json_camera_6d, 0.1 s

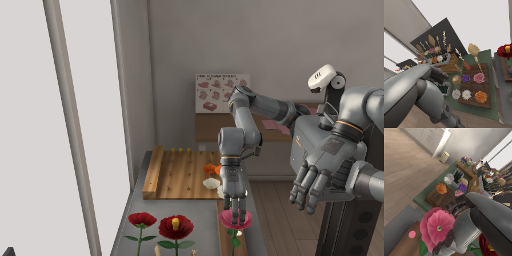R 136 254 988, 0 91 42, -1 42 -91, 83, tips 16 -3 124, 28 97 125, 6 97 125, -13 40 66. L 276 144 727, 0 91 42, 80 -25 55, 96, tips 17 13 122, 29 -106 123, 6 -107 125, -18 -107 121. Base. Camera 910, -1 -91 -42
{"right": {"position": [0.136, 0.254, 0.988], "rotation": [1.000, 0.006, -0.005, -0.007, 0.423, -0.906], "gripper": 0.083, "thumb": [0.016, -0.003, 0.124], "index": [0.028, 0.097, 0.125], "middle": [0.006, 0.097, 0.125], "ring": [-0.013, 0.040, 0.066]}, "left": {"position": [0.276, 0.144, 0.727], "rotation": [-0.605, -0.332, 0.724, 0.797, -0.254, 0.549], "gripper": 0.096, "thumb": [0.017, 0.013, 0.122], "index": [0.029, -0.106, 0.123], "middle": [0.006, -0.107, 0.125], "ring": [-0.018, -0.107, 0.121]}, "base": [0.000, 0.000, 0.000]}

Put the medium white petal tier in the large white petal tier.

{"right": {"position": [0.135, 0.233, 0.995], "rotation": [1.000, 0.006, -0.004, -0.006, 0.423, -0.906], "gripper": 0.086, "thumb": [0.016, -0.005, 0.124], "index": [0.028, 0.097, 0.125], "middle": [0.006, 0.098, 0.125], "ring": [-0.013, 0.040, 0.067]}, "left": {"position": [0.276, 0.144, 0.727], "rotation": [-0.605, -0.332, 0.724, 0.797, -0.253, 0.549], "gripper": 0.096, "thumb": [0.017, 0.013, 0.122], "index": [0.029, -0.106, 0.123], "middle": [0.006, -0.107, 0.125], "ring": [-0.018, -0.107, 0.121]}, "base": [0.000, 0.000, 0.000]}
